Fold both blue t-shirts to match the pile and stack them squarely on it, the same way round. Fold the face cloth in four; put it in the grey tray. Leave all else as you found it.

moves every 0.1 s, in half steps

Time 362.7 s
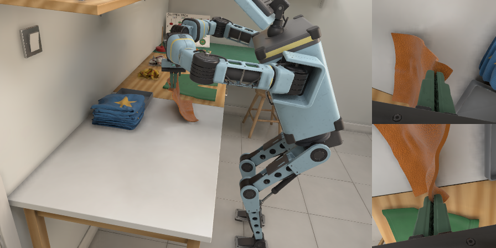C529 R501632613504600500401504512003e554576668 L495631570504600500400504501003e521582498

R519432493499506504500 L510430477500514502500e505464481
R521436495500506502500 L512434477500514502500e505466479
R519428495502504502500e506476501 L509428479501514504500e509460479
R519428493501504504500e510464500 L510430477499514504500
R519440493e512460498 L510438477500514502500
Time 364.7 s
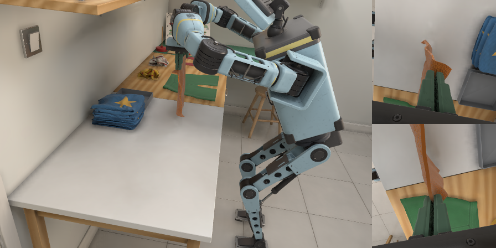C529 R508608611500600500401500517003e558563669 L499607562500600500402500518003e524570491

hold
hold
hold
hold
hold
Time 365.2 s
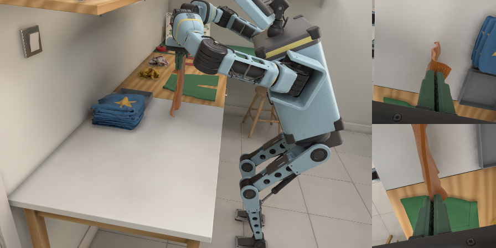C529 R508608611500600500401500517003e558563669 L499607562500600500402500518003e524570491

hold
hold
hold
hold
hold
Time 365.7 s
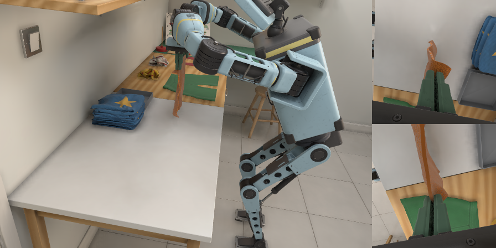C529 R508608611500600500401500517003e558563669 L499607562500600500402500518003e524570491

hold
hold
hold
hold
hold
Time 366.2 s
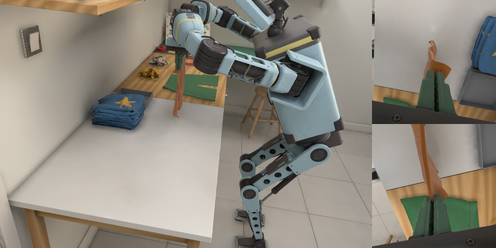C529 R508608611500600500401500517003e558563669 L499607562500600500402500518003e524570491

hold
hold
hold
hold
hold
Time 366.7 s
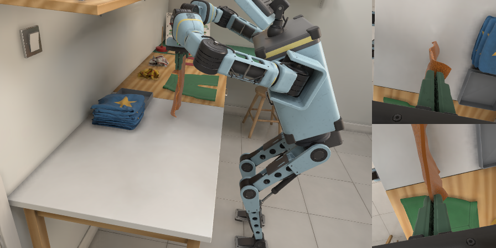C529 R508608611500600500401500517003e558563669 L499607562500600500402500518003e524570491

hold
hold
hold
hold
hold
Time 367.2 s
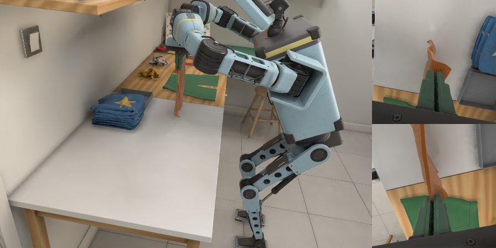C529 R508608611500600500401500517003e558563669 L499607562500600500402500518003e524570491

hold
hold
hold
hold
hold
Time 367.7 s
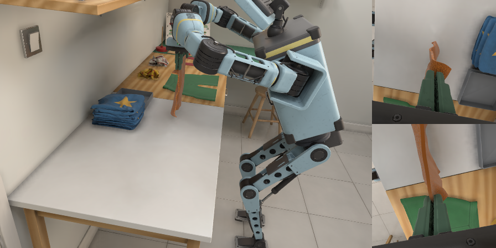C529 R508608611500600500401500517003e558563669 L499607562500600500402500518003e524570491

hold
hold
hold
hold
hold
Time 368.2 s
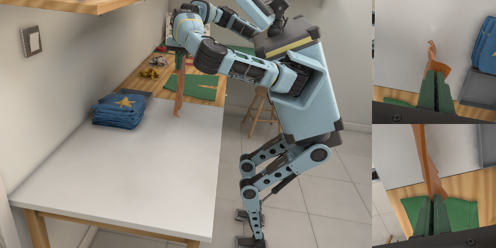C529 R508608611500600500401500517003e558563669 L499607562500600500402500518003e524570491

hold
hold
hold
hold
hold
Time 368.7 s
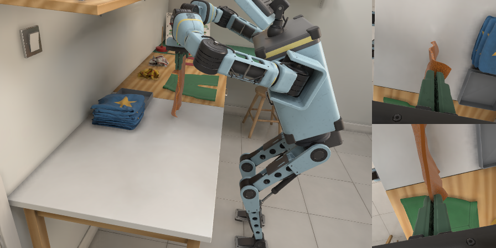C529 R508608611500600500401500517003e558563669 L499607562500600500402500518003e524570491

hold
hold
hold
hold
hold
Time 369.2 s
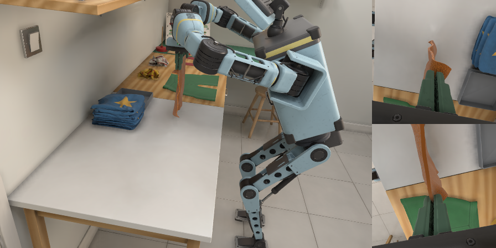C529 R508608611500600500401500517003e558563669 L499607562500600500402500518003e524570491

hold
hold
hold
hold
hold
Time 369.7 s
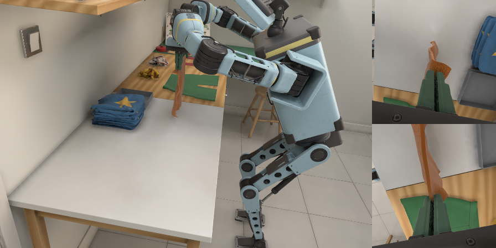C529 R508608611500600500401500517003e558563669 L499607562500600500402500518003e524570491

R520502499 L521506495
R543506497 L542512490
R554506494 L552514488
R554506494 L552514488
R552508494 L550514488e506500473
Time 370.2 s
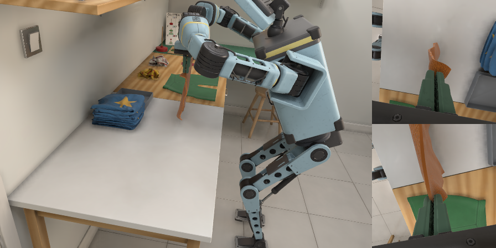C529 R518609610500600500401500517003e561563674 L509610560500600500402500518003e524572486

R552508494 L550514488
R552506494 L550514488
R545508495e512496514 L546516489
R514514500e505496505 L515518496
R479520507501502496500e493508495 L479522503499500496500
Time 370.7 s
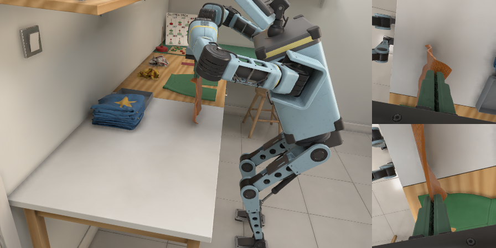C529 R529612608500600499401500517003e564563677 L520614557500600500402500518003e525573482

R460524508501500494500 L461526506499500494500
R456524509499500494500 L457526505499500496500
R458524508499500496500 L459524504499500496500
R458524508501500496500 L459522506499500496500
R450526510501500496500 L450524507499500496500
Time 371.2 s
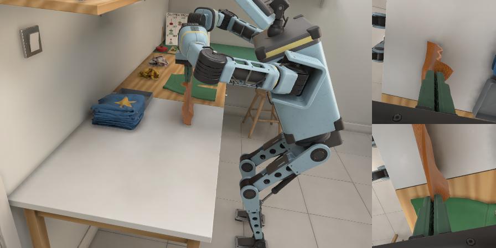C529 R518618610505600499402505517003e560568674 L510620559505600500402505517003e524577485

R439526513499500496500 L440528509499500496500
R433528512499500496500e476516470 L436530510499500496500
R431528512501502496500e479514468 L436530510499502496500
R433528512501502496500e474518462 L436528508499502496500
R435530512499500496500e476520462 L438528509498500498500e494506542
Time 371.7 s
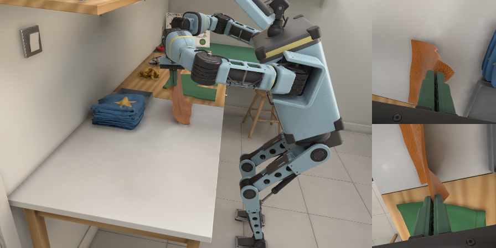C529 R502625613509600498402509518003e554573666 L494627562510600499402510518003e522582494

R442534511 L444534508498500498500
R450538510500500498500 L450536509498500498500
R454540509500500498500 L456540507498500498500
R454540509500500498500 L457540505498500498500
R454540507498500498500 L457540505
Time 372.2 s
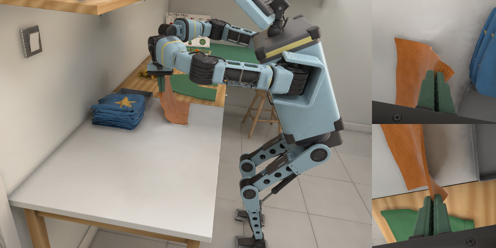C529 R488635615512599498402512517003e548579657 L481637564512599498402513517003e521586504

R456540507500500498500 L459538506500500498500
R463536506 L465534505500500500500
R471532506502500502500 L473532504500500502500
R475530504501500504500 L477528505501500506500
R477526505501500506500 L479528505
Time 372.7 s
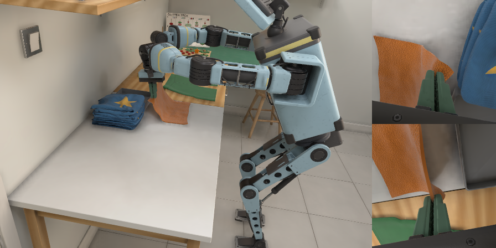C529 R479644617512599498402512517003e545586647 L472646566511599498402512517003e521591513

R488516502 L488518502
R496506501
hold
R500500500
hold
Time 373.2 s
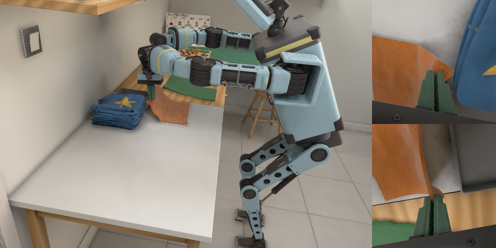C529 R478647617510599498402510517003e544587646 L470648566511599498402511517003e521592515

hold
hold
hold
R512496500503502509500 L510498498500500510500
R526494500503502519500e523474576 L521496495503500521500e493486430
R536492502504500525500 L531492495504500525500
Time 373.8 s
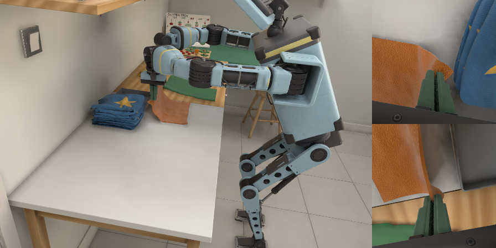C529 R481646617501600500402501518003e546585653 L473648566501600500402501517003e521591507

R540492500504500527500 L537492496504500527500
R544494501506500529500 L539496494506500529500
R548504501506502529500 L542502492506500529500
R551512500506502529500 L544510491504500529500
R551516498504500529500 L546516491504500529500
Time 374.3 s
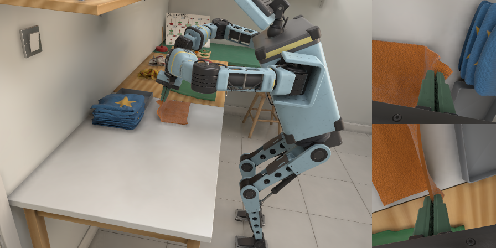C529 R493646616474597504405474517003e555580671 L485648564474596505405474517003e522589490

R551516500504500527500 L546514491504500527500
R551516500506502527500e522492530 L546514491504500527500
R548518501506502527500e518498525 L544516491504498527500
R541524498506500525500 L538524492502498525500e504510488
R531528497505500519500 L531526495503500519500
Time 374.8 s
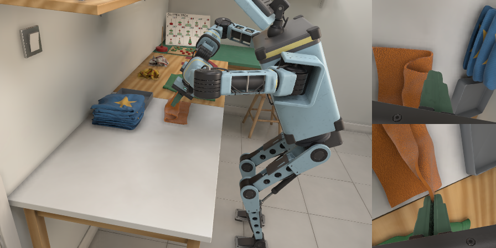C529 R506651615452587509414451515003e560580679 L496653562452587508414451515000e523591482

R515516496502500510500 L514514498502500510500
hold
hold
R500500500 L500500500
hold
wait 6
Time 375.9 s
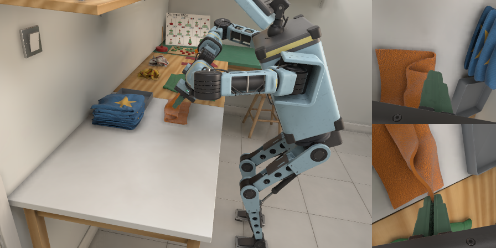C529 R507653615450586509415449515003e560581679 L497654562450586509415449515000e524592482

L495500505498500488510
L491500509496500473514
L488500512495500467500
L488500512493500467507
L488498512493500467500
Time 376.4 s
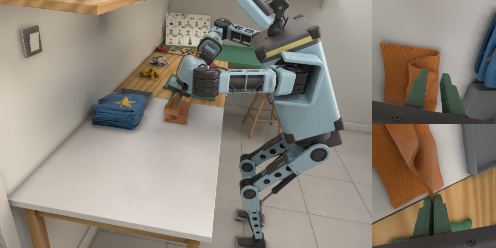C529 R507653615450586509415449515003e560581679 L495654565473596504405472517021e523591486

L488498512495500467507
L490498511495500467500
L490498511495500467507
L488496510495500467500
L490496511495500469500e497500544
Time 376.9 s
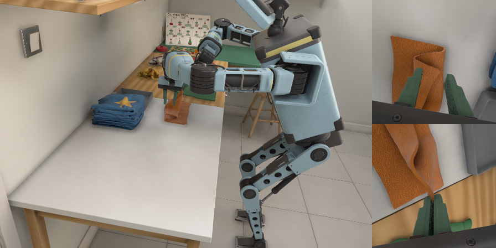C529 R507653615450586509415449515003e560581679 L491653568503600499402504517035e521592496

L495498507497500481500
hold
hold
hold
L501516508501510504500
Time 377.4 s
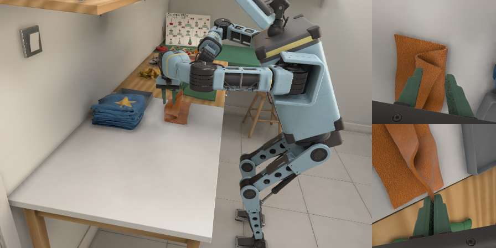C529 R507653615450586509415449515003e560581679 L491653568508600499402508518035e521592500

L503532519502518510497
L507540523504522513500
L506538525504522513500
L506538525504522513500
L507538523504520511500
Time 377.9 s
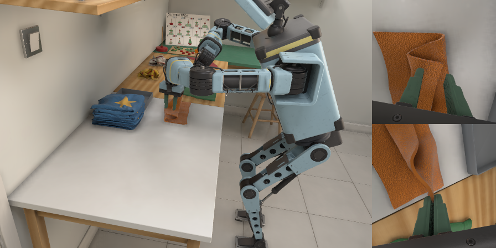C529 R507653615450586509415449515003e560581679 L493664575497600501407497537032e521597503

L504530513503512507500
L501524504
L500520500500500500497
L500518500500500500497
L498518500
